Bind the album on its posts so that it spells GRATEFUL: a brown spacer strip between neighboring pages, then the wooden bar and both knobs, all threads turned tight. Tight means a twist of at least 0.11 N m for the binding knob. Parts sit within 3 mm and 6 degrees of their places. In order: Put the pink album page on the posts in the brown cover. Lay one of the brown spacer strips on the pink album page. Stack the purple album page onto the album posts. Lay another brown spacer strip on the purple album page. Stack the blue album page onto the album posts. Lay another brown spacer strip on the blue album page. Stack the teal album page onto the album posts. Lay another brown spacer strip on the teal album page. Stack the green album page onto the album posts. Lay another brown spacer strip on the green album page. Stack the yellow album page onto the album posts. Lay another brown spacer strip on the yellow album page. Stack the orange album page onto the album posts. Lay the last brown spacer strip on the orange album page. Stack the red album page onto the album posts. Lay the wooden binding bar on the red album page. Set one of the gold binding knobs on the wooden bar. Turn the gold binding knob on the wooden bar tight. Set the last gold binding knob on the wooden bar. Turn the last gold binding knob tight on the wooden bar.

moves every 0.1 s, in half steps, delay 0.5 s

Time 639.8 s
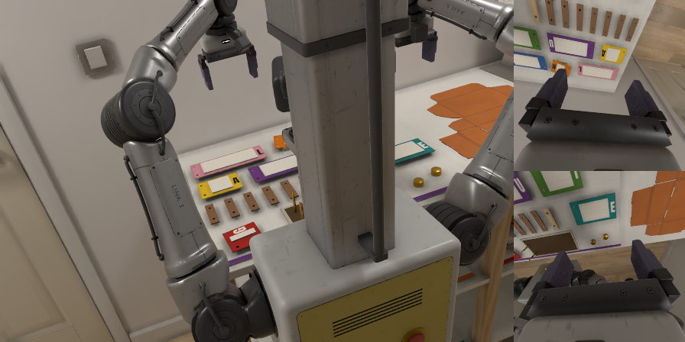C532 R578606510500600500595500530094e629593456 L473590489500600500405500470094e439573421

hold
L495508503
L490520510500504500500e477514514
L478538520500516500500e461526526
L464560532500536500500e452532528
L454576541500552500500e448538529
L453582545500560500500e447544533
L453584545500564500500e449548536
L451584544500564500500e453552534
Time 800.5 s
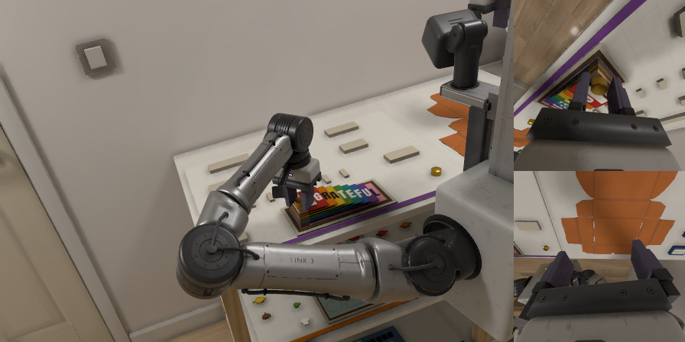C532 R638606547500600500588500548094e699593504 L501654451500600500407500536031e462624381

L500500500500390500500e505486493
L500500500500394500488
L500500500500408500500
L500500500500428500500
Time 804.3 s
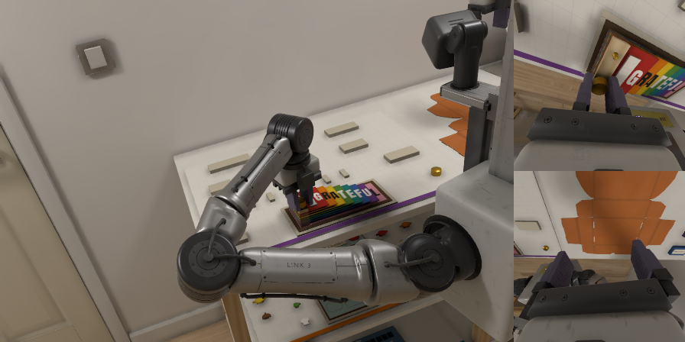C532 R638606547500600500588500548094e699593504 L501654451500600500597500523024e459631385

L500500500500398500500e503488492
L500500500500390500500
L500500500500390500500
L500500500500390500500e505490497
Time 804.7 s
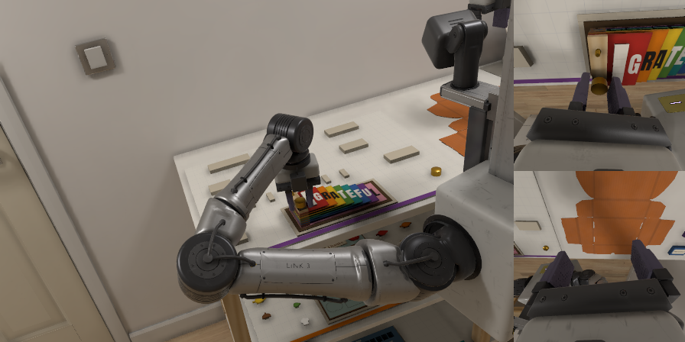C532 R638606547500600500588500548094e699593504 L501654451500600500598500520031e459631385

L500500500500390500500
L500500500500390500500
L500500500498390500500e505486497
L500500500500390500500
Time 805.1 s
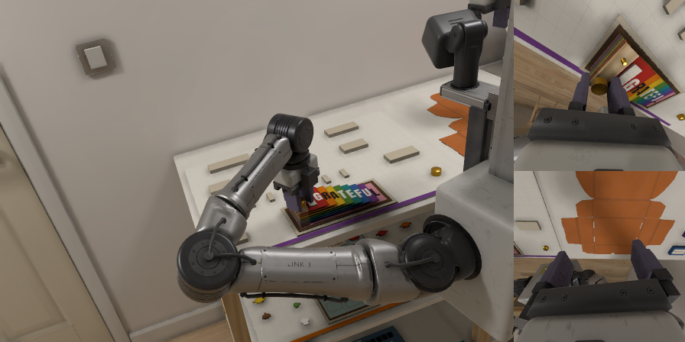C532 R638606547500600500588500548094e699593504 L501654451500600500554500584031e459629384

L500500500500390500500
L500500500500390500500e505488495
L500500500500390500500
L500498500500390500500
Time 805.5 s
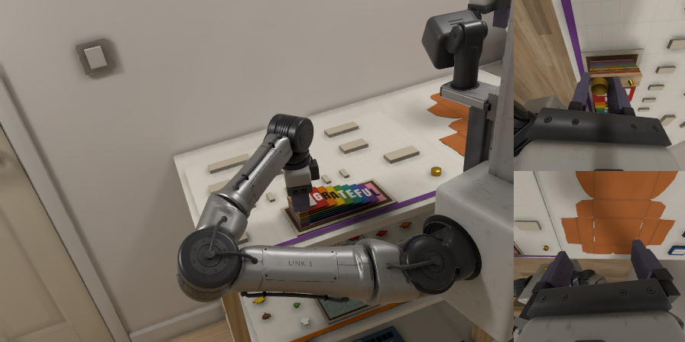C532 R638606547500600500588500548094e699593504 L501654451500600500473500596031e460627383

L500500500500390500500e505488495
L500500500500392500500
L500500500500390500500e507484493
L500500500500390500500
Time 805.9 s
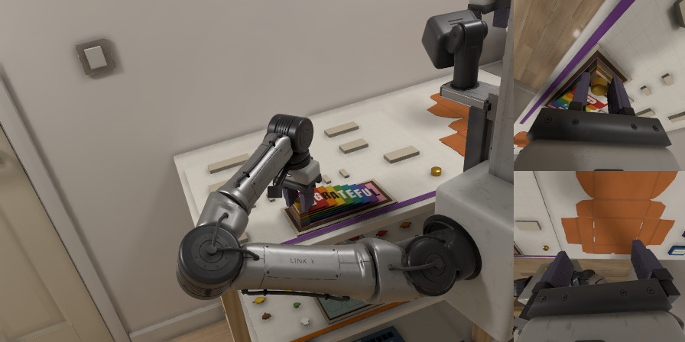C532 R638606547500600500588500548094e699593504 L501654451500600500411500545031e461625382

L500498500500390500500
L500500500500390500500e505488495
L500500500500394500488
L500500500500408500500
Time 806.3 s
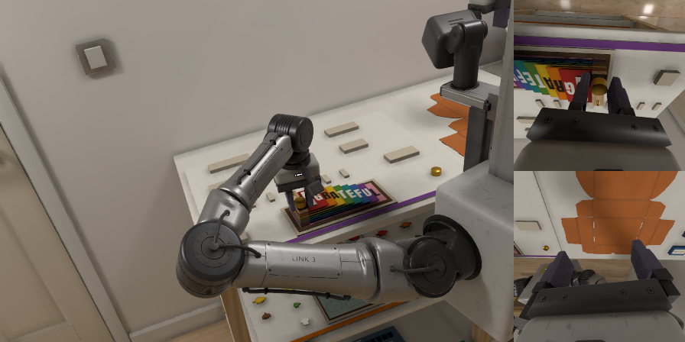C532 R638606547500600500588500548094e699593504 L501654451500600500407500464031e462622380

L500500500500426500500e505490495
L500500500500458500500
hold
hold
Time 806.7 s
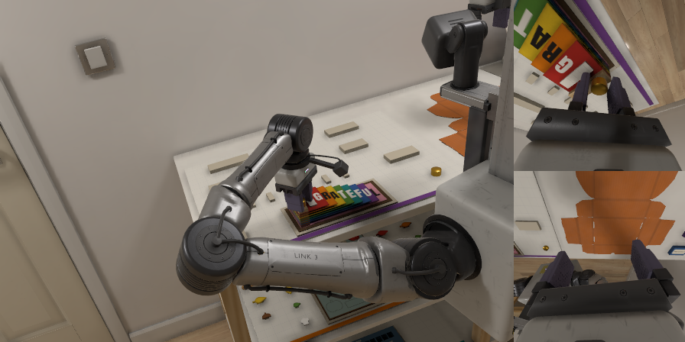C532 R638606547500600500588500548094e699593504 L501654451500600500464500407031e464619379

hold
L500500500500500500493
hold
hold
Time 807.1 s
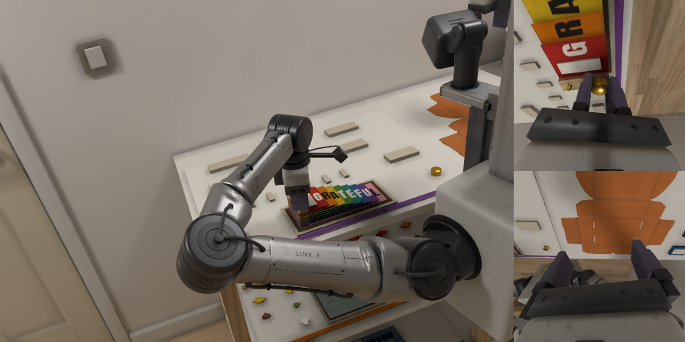C532 R638606547500600500588500548094e699593504 L501654451500600500498500400024e464618379

L500500500500530500504
L500500500500562500500
L500500500500586500500e495508503
L500500500500602500500
L500500500500608500500
L500500500500608500500e495512505
L500500500500610500500
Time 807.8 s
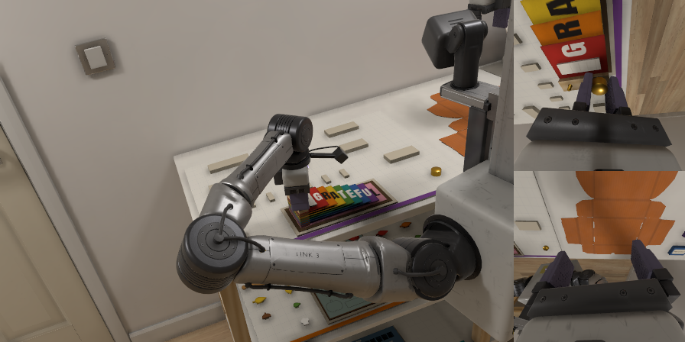C532 R638606547500600500588500548094e699593504 L501654451500600500482500402024e464619379

L500500500500610500500
L500500500500610500500e497508504
L500500500500610500500
L500500500500610500500
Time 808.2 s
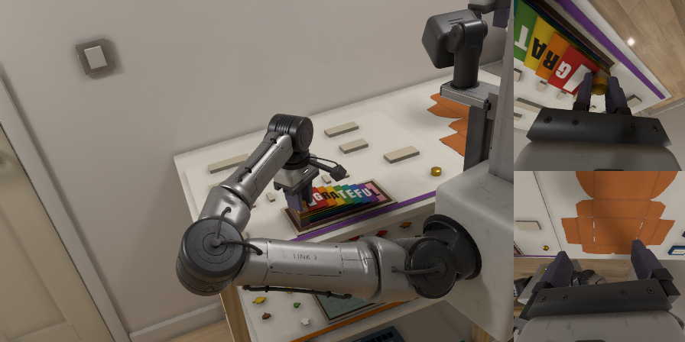C532 R638606547500600500588500548094e699593504 L501654451500600500419500441024e462622380

L500500500500610500500e495512505
L500500500500610500500
L500500500500610500500e497506504
L500500500500610500500
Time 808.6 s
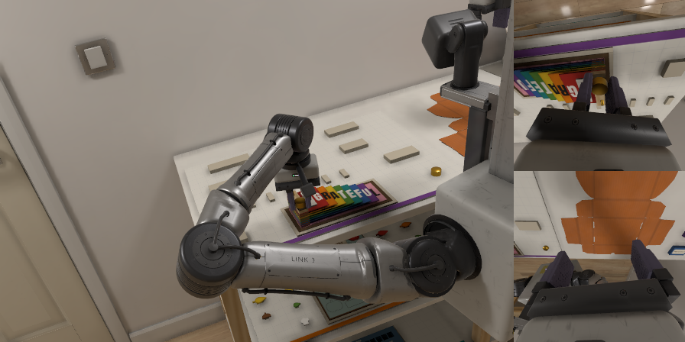C532 R638606547500600500588500548094e699593504 L501654451500600500402500521024e461624382

L500500500500610500500
L500500500498610500500
L500500500500610500500e498506502
L500500500500610500500
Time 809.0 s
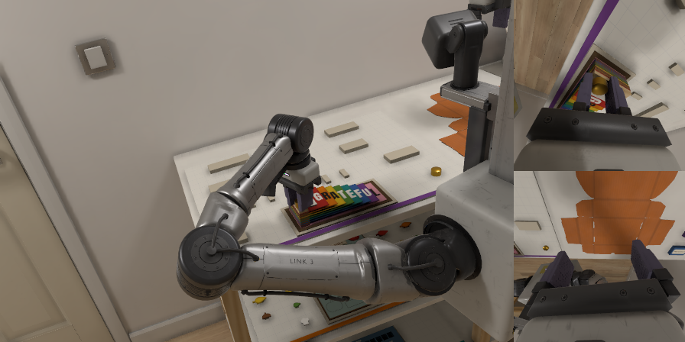C532 R638606547500600500588500548094e699593504 L501654451500600500450500587024e460627383

L500500500500610500500
L500500500500610500500
L500500500500606500510e499506504
L500500500500592500507
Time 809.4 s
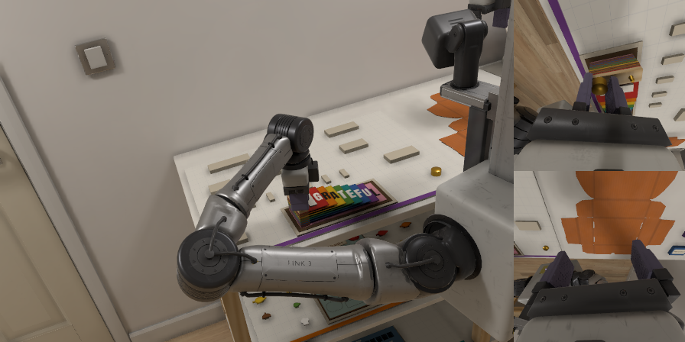C532 R638606547500600500588500548094e699593504 L501654451500600500531500595024e460629384

L500500500500568500500
L500500502500512500500
L500500502500456500500
L500500500500418500500e503488494
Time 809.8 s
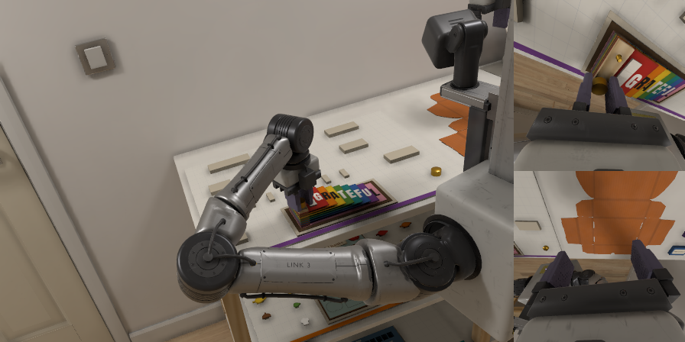C532 R638606547500600500588500548094e699593504 L501654451500600500595500532024e459631385

L500500498500398500500
L500500500500392500500
L500500500500390500500e503490492
L500500500500390500500
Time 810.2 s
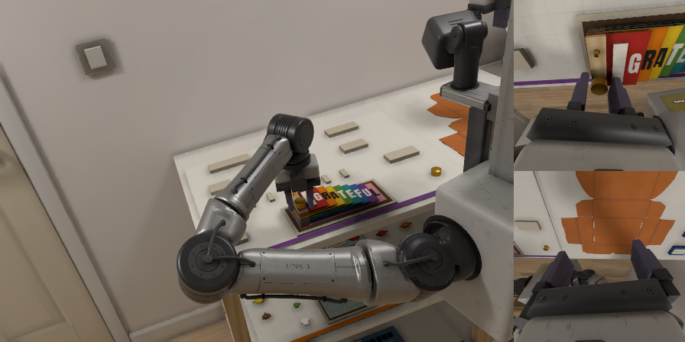C532 R638606547500600500588500548094e699593504 L501654451500600500599500513031e459632385

L500500500500390500500
L500500500500390500500e505488495
L500500500500390500500
L500500500500390500500
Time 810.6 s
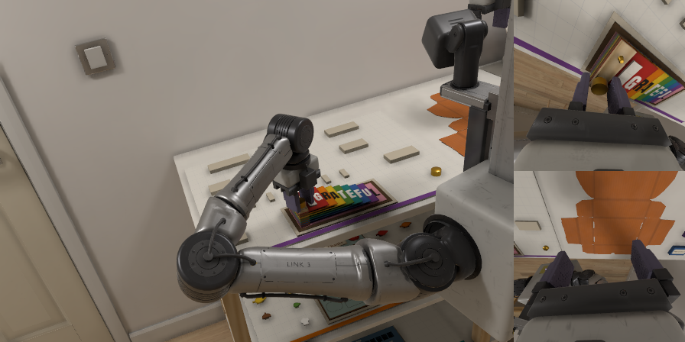C532 R638606547500600500588500548094e699593504 L501654451500600500563500578031e460629384

L502500500500390500500e505486495
L502500500500390500500
L500500500500390500500
L500500500500390500500e505488495
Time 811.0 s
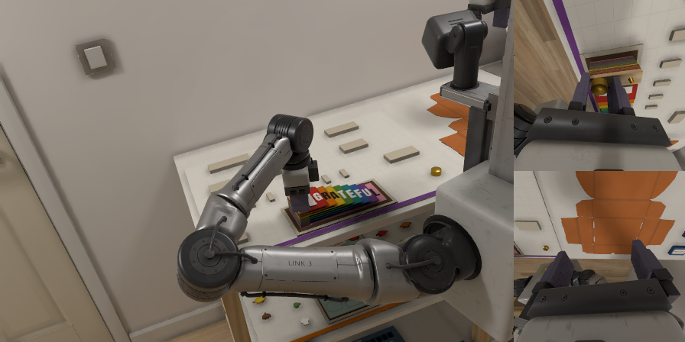C532 R638606547500600500588500548094e699593504 L501654451500600500484500599031e460627383

L500498500500390500500
L500500500500390500500
L500500500500390500500e505488495
L500500500500390500500
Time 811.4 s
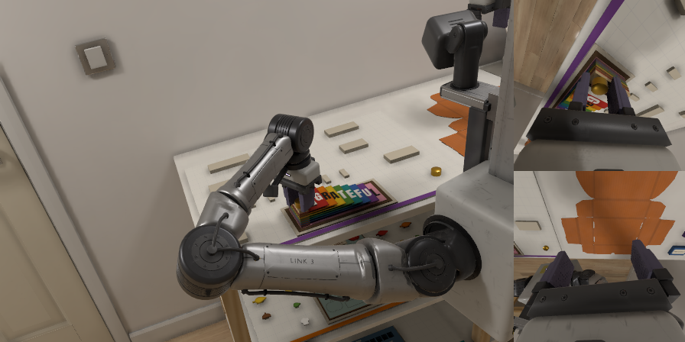C532 R638606547500600500588500548094e699593504 L502654451500600500416500554031e461625382

L500500500500390500500e505486493
L498500500500390500500
L500500500500394500482
L500500500500408500500e505488493
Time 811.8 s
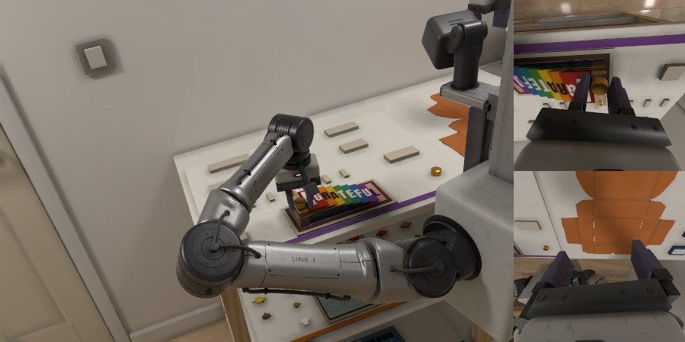C532 R638606547500600500588500548094e699593504 L502654451500600500404500473031e462622381

L500500500500428500500
L500500500500458500500
L500500500
hold
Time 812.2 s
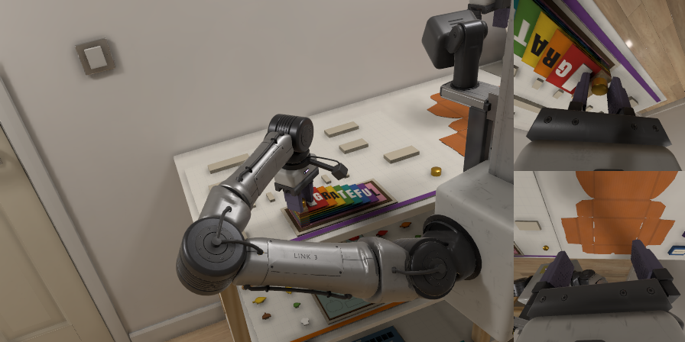C532 R638606547500600500588500548094e699593504 L501654451500600500464500407031e463620380

hold
hold
hold
L500500500500530500500
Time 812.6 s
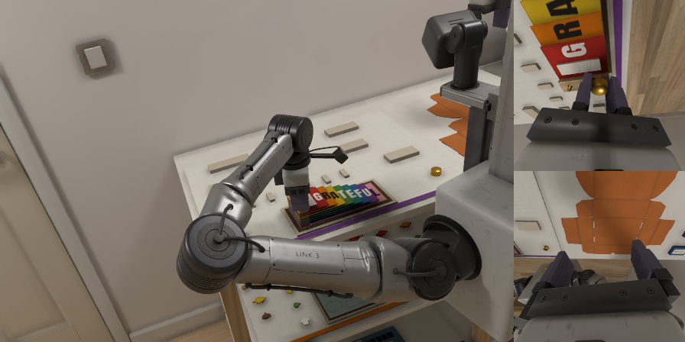C532 R638606547500600500588500548094e699593504 L501654451500600500498500400024e464618379

L500500500500562500500
L500498500500584500500e498504502
L500498500500600500500
L500498500500608500500
L500500500500610498500
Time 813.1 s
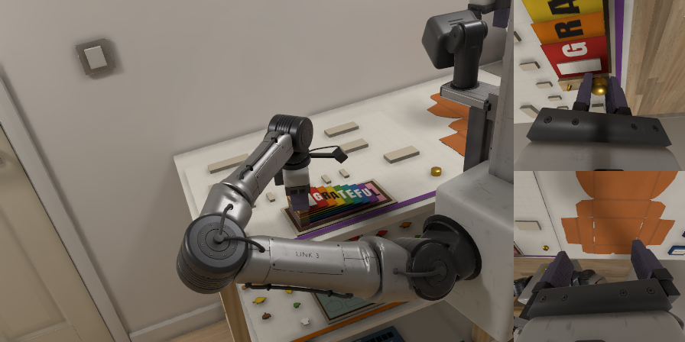C532 R638606547500600500588500548094e699593504 L501654451500600500489500401024e464619379

L500500500500610500500e495510503
L500498502500610500500
L500498502500610500500
L500500500500608500500e495510503
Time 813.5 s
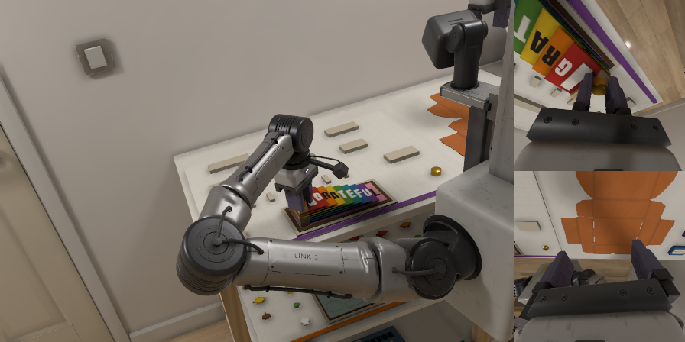C532 R638606547500600500588500548094e699593504 L502654451500600500426500433024e463621380

L500500500500610500500
L500498500500610500500
L500498500500606500500e497508504
L500500500500602500500
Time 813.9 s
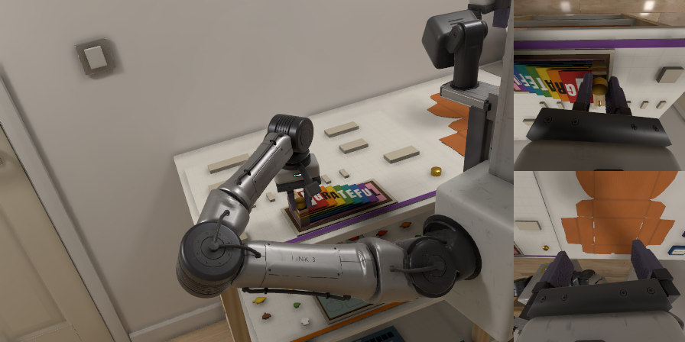C532 R638606547500600500588500548094e699593504 L501654451500600500402500520024e461624382

L500500500500596500500
L500500500500588500500e497506504
L500500500500582500500
L500500500500576500500
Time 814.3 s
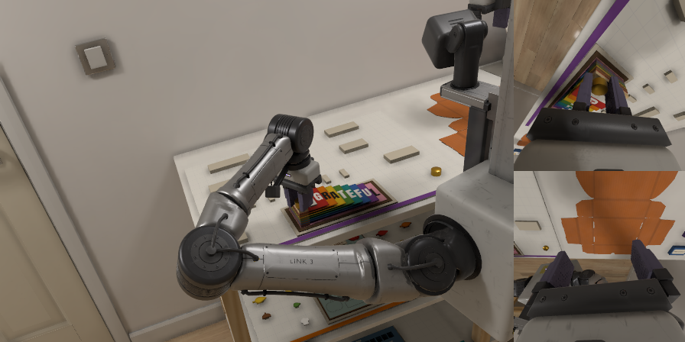C532 R638606547500600500588500548094e699593504 L501654451500600500440500580024e461626382

L500500500500570500500
L500500500500566500500e500502502
L500500500500562500500
L500500500500558500500
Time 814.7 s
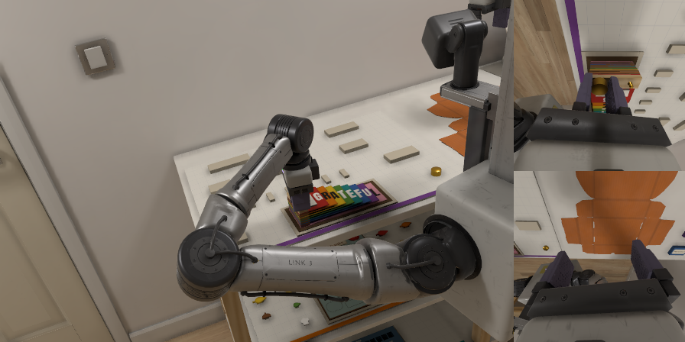C532 R638606547500600500587500548094e699593504 L501654451500600500503500600024e460628383

L500500500500548500500
L500500500500538500500
L500500500500522500500
hold
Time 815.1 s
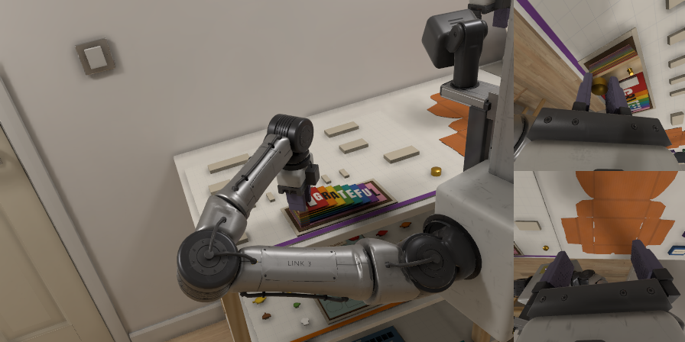C532 R638606547500600500588500548094e699593504 L501654451500600500550500586024e460629384

hold
L500500500500518500500
L500500500500536500500
L500500500500548500500e502500502
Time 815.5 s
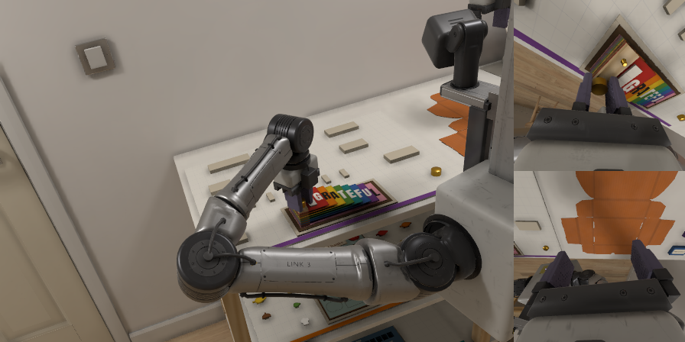C532 R638606547500600500588500548094e699593504 L501654451500600500572500569024e459630385

L500500500500552500500
L500500500500554500500
L500500500500556500500
L500500500500552500500
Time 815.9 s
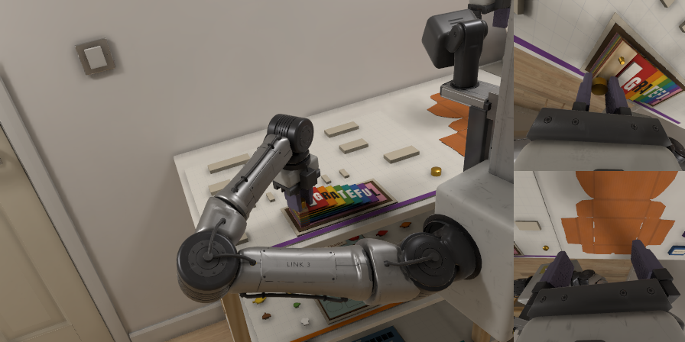C532 R638606547500600500588500548094e699593504 L501654451500600500581500559024e459631385

L500500500500544500500e500500500
L500500500500530500500
L500500500500518500500
L500500500500510500500
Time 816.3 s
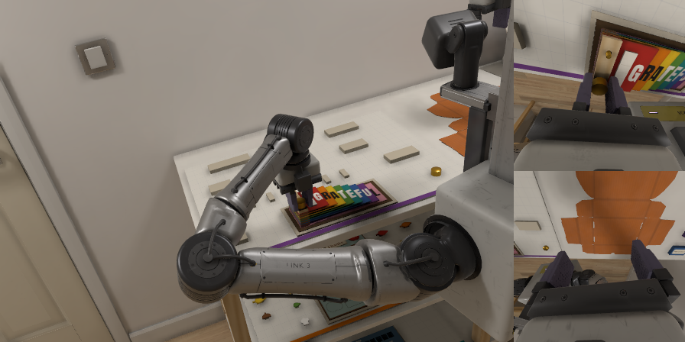C532 R638606547500600500588500548094e699593504 L501654451500600500597500523024e459632385

hold
hold
L500500500500500500510
L500500500500500500508
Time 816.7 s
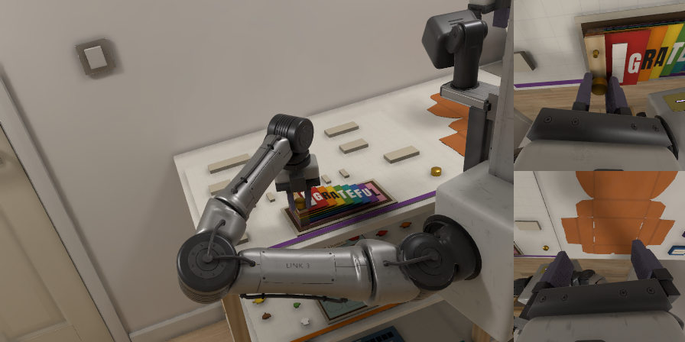C532 R638606547500600500588500548094e699593504 L501654451500600500600500499024e459632385

hold
hold
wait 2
L500498500
L502486500
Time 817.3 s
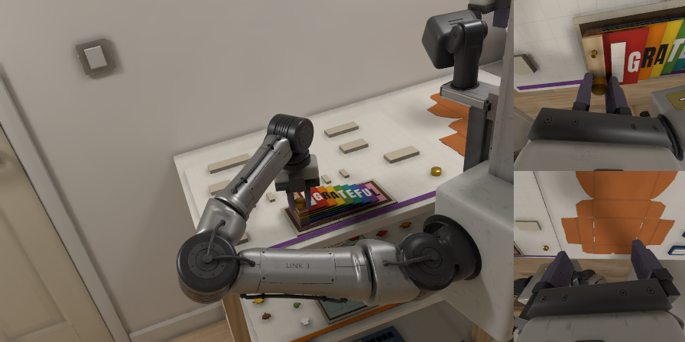C532 R638606547500600500588500548094e699593504 L501654451500600500600500498025e459632385

L506474501500500500510
L525474509500496500500
L546482516500490500500
L567492524500470500500e513454551
L580498529500450500500e522444561
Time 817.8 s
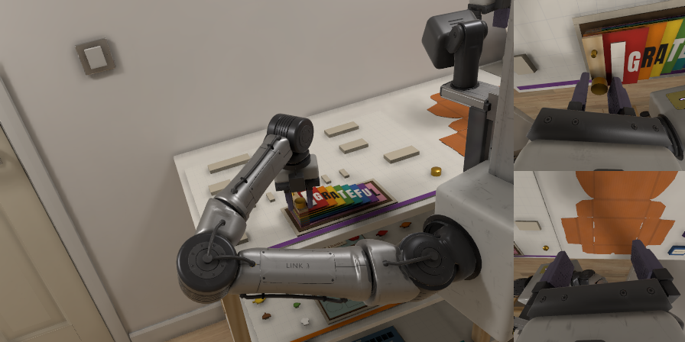C532 R638606547500600500588500548094e699593504 L502653451500600500600500498032e459631386

L582500529500438500500e527444566
L580500529500434498500e531446564
L580498529500434498500e537442564
L580500531500434500500e544440563
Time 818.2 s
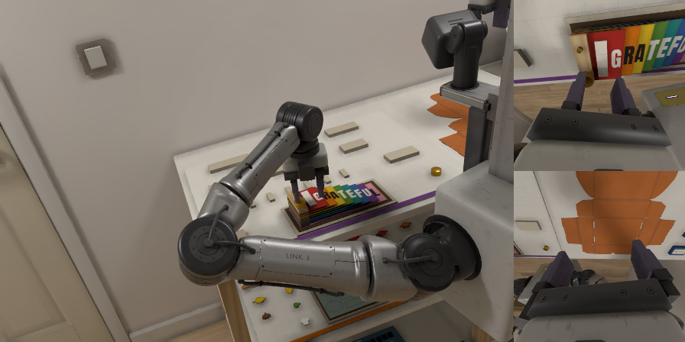C532 R638606547500600500588500548094e699593504 L511649454500600500600500509042e460624394

L580500531500434500500e548440559
L580500529500434498500e555442557
L580500529500434498500e562442554
L578502528500434500500e568444551
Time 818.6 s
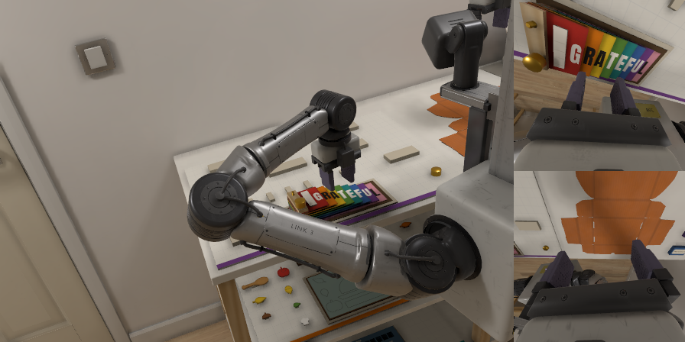C532 R638606547500600500588500548094e699593504 L531649462500600500580500560042e467612408

L578504528500434500500e573448548
L580510529502436500500e575450544
L578516528502436500500e580454543
L576520528500434498500e584458539
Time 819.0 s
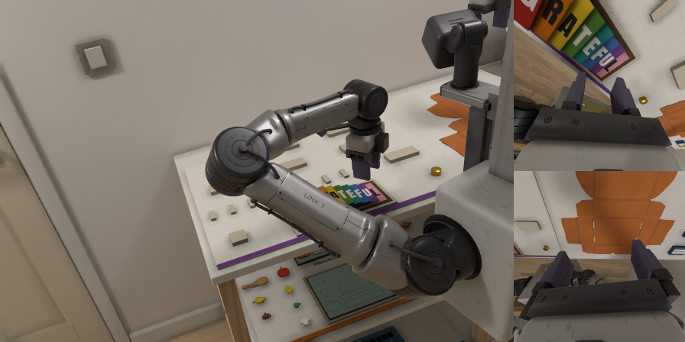C532 R638606547500600500588500548094e699593504 L546649468500600500547500588042e479598421

L576522528500434498500e587462536
L574524527500436500500e591468535
L572524527500450500500e587478534
L569522524502466498500e576488532
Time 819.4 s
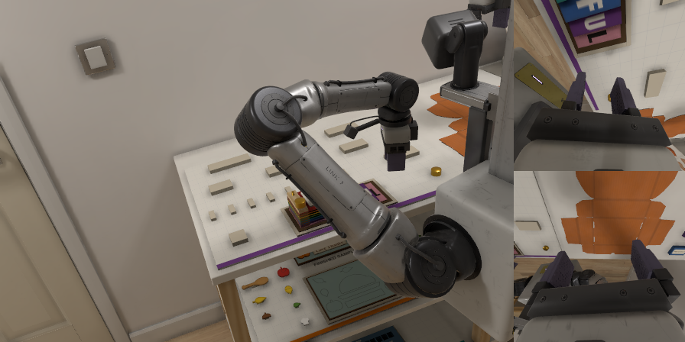C532 R638606547500600500588500548094e699593504 L564651474499600500500500600042e497587432

L550516517502482498500e552496526
L528510511e527502517
L511510504e512504510
L502510500
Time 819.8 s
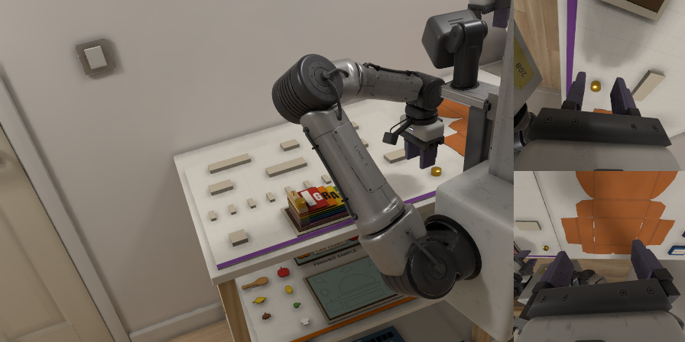C532 R638606547500600500588500548094e699593504 L580656481499600499455500590042e516580440

L500506500
L500504500
hold
hold
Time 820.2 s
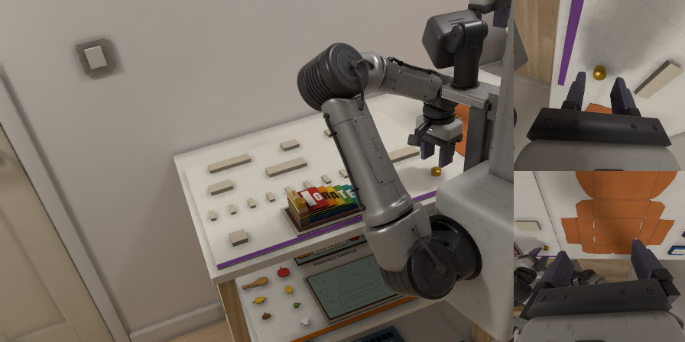C532 R638606547500600500588500548094e699593504 L588660484500600500448500586042e524580445

hold
L500518502500498500500
L502534502500496500500
L502538502
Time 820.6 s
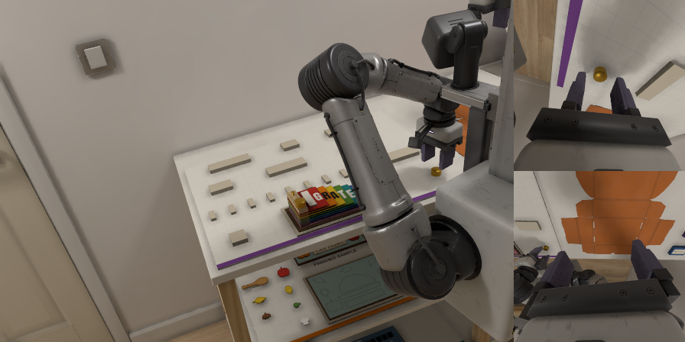C532 R638606547500600500588500548094e699593504 L588661484500600500449500586042e524580445

L500532502500500500476e512504512
L500518500
hold
hold
hold
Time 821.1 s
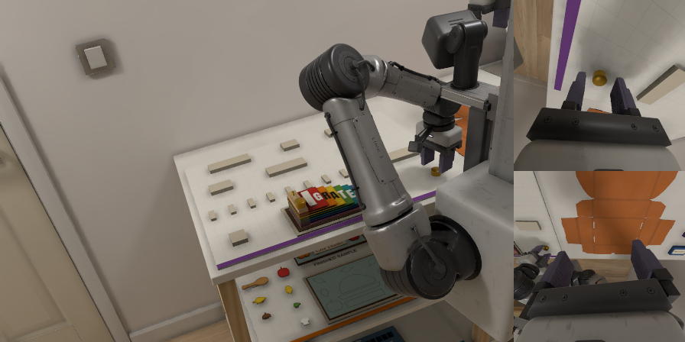C532 R638606547500600500588500548094e699593504 L588665484500600500447500585042e526582448

hold
hold
hold
L500498500
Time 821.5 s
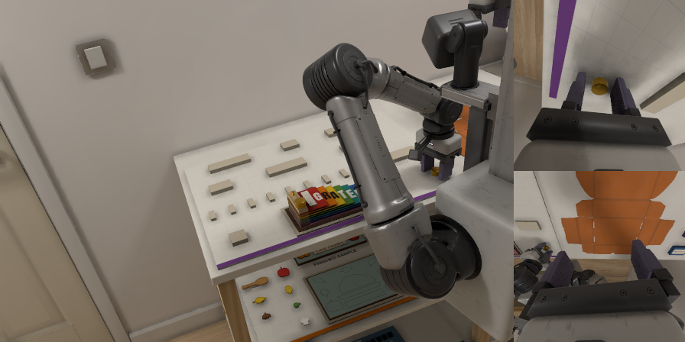C532 R638606547500600500588500548094e699593504 L588669484500600500447500585040e527582449

L498486500500500500492
L494472499500498500500
L477462494500494500500
L455458490500486500500
L437464487500468500500
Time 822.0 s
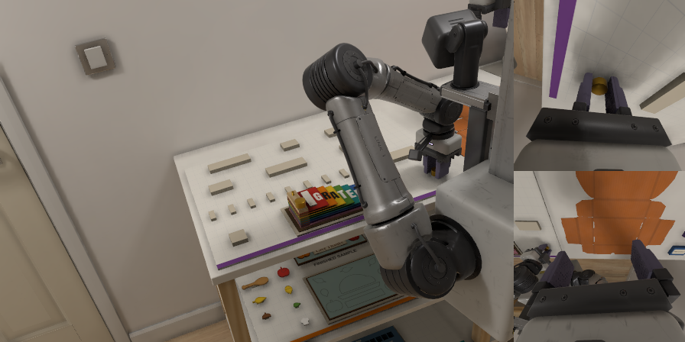C532 R638606547500600500588500548094e699593504 L588669484500600500447500585024e527582448

L428472483498448500500e446492448
L430476483498438502500e439502453
L433478486500436502500e443506455
L433478486500436500500e445506454
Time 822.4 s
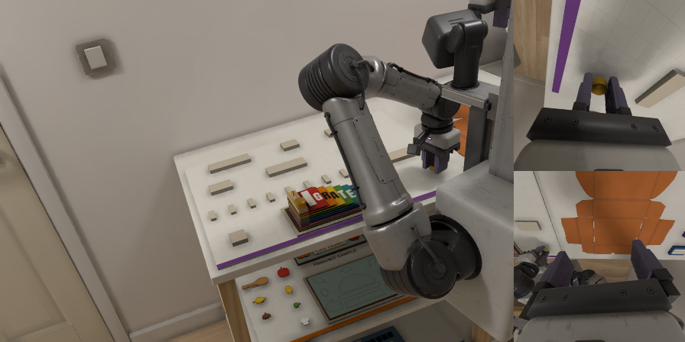C532 R638606547500600500588500548094e699593504 L585662483500600500444500583024e521580443

L434478484500436500500e445508454
L434480484500436502500e445516458
L433480486500436502500e452516453
L433482486500436500500e452518453
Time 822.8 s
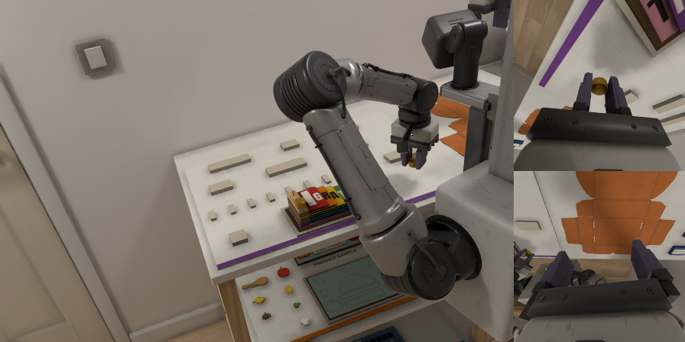C532 R638606547500600500588500548094e699593504 L569656479500600500417500555024e508579432

L434486484500436500500e449526458
L433490486500436500500e452526459
L431492486500436500500e455530457
L431494486500436500500e459530456
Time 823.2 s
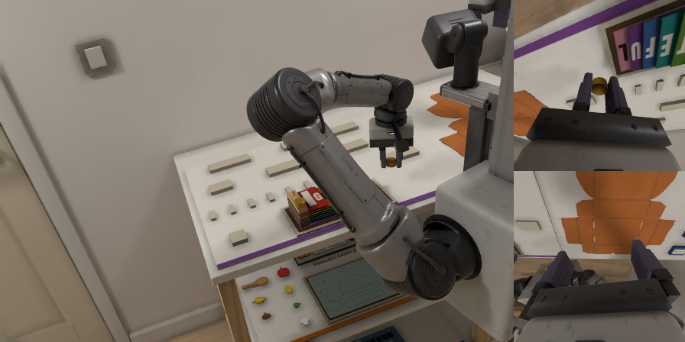C532 R638606547500600500588500548094e699593504 L555651476500600500400500509024e496582421

L432496484498436500500e459534458
L432496484500436502500e463534459
L431496486500436502500e463536459
L431496486500436500500e467536460
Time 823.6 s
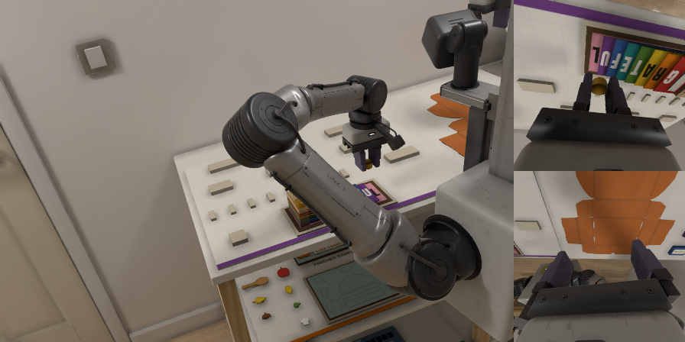C532 R638606547500600500588500548094e699593504 L540648472500600501408500461024e485588411

L431496486500436500500e467540460
L430496483500436502500e469542460
L428496483500440500500
L433496486500458500500e478536466
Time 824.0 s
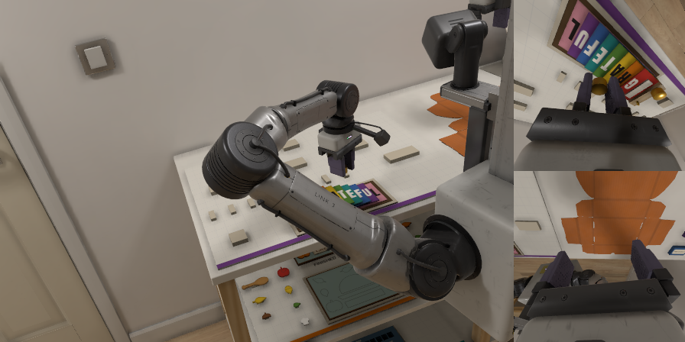C532 R638606547500600500588500548094e699593504 L525648469500600500438500422024e477596401

L443496488500478502500e478538478
L463498491
L478500496500498500500
L490502498
